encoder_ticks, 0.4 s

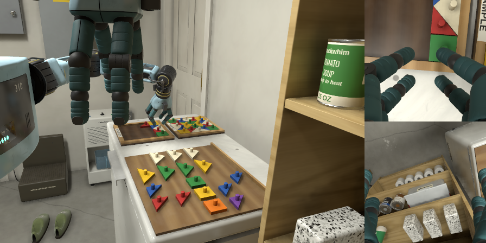R joints -17 137 46 90 136 -105 -57, 406 -266 399, 0 0 -100, 0 100 0, 112, tips 19 -66 131, 19 66 131, -19 66 131, -19 -66 131. L joints 110 79 -116 95 -106 99 39, 410 535 99, -17 39 -91, 92 40 0, 22, tips 19 19 131, 19 -19 131, -19 -20 131, -19 20 131. Torso joints 682. Base. Camera 473 -575 473, 4 95 -32, 100 -3 2
1853,3607,2572,3072,3600,850,1401,112,19,-66,131,19,66,131,-19,66,131,-19,-66,131,3299,2951,728,3134,836,3172,2486,22,19,19,131,19,-19,131,-19,-20,131,-19,20,131,682,0,0,2048

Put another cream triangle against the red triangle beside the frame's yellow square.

1854,3608,2573,3070,3602,847,1401,112,19,-66,131,19,66,131,-19,66,131,-19,-66,131,3243,2698,735,3038,1028,3197,2838,22,19,19,131,19,-19,131,-19,-20,132,-19,19,131,681,0,0,2048
